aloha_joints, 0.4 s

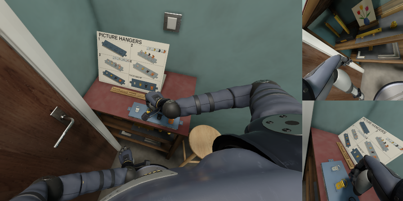R joints 41 52 -86 122 -6 -62 90, 452 -143 930, 22 11 -97, 97 8 23, 0, tips 21 44 80, 18 48 125, 6 43 74, -10 40 66, -22 39 60. L joints 27 14 -114 72 -16 -64 121, 291 45 641, 0 0 -100, -100 0 0, 96, tips 15 12 123, 21 -106 124, 4 -106 125, -13 -107 122, -28 -104 102. Torso joints 838. Base. Head -21 57. Camera 115 -26 1535, 50 -20 -84, -37 -93 0
[0.475, 0.246, -1.991, 1.258, -0.283, -1.118, 2.120, 1.00, 0.015, 0.012, 0.123, 0.021, -0.106, 0.124, 0.004, -0.106, 0.125, -0.013, -0.107, 0.122, -0.028, -0.104, 0.102, 0.720, 0.907, -1.505, 2.135, -0.106, -1.088, 1.571, 0.00, 0.021, 0.044, 0.080, 0.018, 0.048, 0.125, 0.006, 0.043, 0.074, -0.010, 0.040, 0.066, -0.022, 0.039, 0.060, 0.838, 0.000, 0.000, 0.000, -0.375, 1.003]

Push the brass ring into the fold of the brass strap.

[0.475, 0.246, -1.991, 1.257, -0.283, -1.118, 2.120, 1.00, 0.015, 0.012, 0.123, 0.021, -0.106, 0.124, 0.004, -0.106, 0.125, -0.013, -0.107, 0.122, -0.028, -0.104, 0.102, 0.587, 1.011, -1.490, 2.063, -0.558, -0.731, 1.725, 0.00, 0.021, 0.044, 0.081, 0.017, 0.048, 0.124, 0.006, 0.043, 0.074, -0.010, 0.040, 0.066, -0.022, 0.038, 0.060, 0.838, 0.000, 0.000, 0.000, -0.374, 1.001]
